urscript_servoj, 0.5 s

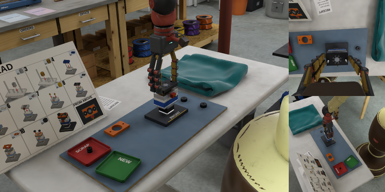R joints 30 26 34 83 0 37 -23, 554 -297 137, 0 0 -100, -12 -99 0, 85. Torso joints 248. Camera 4 551 631, 53 -70 -47, -81 -58 -6
servoj([0.5186, 0.4451, 0.5942, 1.4419, 0.0051, 0.6537, -0.4074])
rq_move(91)
set_torso([0.248])

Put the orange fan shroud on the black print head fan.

servoj([0.5203, 0.4326, 0.5883, 1.4461, 0.0080, 0.6672, -0.4112])
rq_move(81)
